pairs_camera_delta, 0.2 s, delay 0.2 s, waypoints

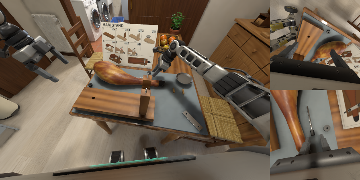R 132 -117 632, -40 50 77, 16 -79 60, 33. L -331 -90 408, 34 54 77, -9 -79 60, 110. Base. Head -5 53. Camera 1268, 0 -60 -80

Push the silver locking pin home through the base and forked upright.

R: position x=-12 y=+19 z=+13 grip=-6 | L: position x=+0 y=+0 z=+1 | base forward=-1 left=+0 turn_left=+0.0
